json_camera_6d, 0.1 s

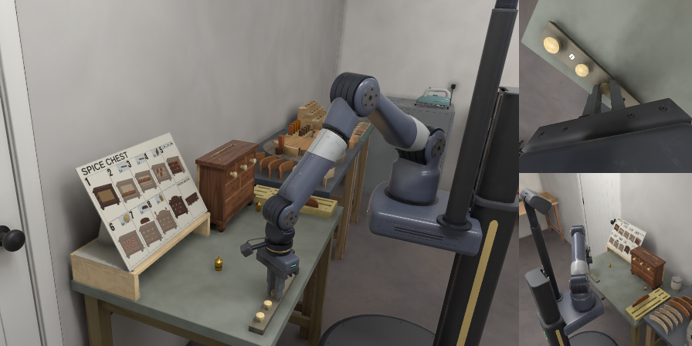R 39 302 1059, -5 94 35, -62 -30 73, 18. Base. Camera 685, 5 -94 -35
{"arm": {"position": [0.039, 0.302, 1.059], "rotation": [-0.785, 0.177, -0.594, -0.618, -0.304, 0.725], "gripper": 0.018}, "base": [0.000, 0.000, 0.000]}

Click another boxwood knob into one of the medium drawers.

{"arm": {"position": [0.039, 0.293, 1.056], "rotation": [-0.787, 0.176, -0.591, -0.614, -0.305, 0.728], "gripper": 0.009}, "base": [0.000, 0.000, 0.000]}
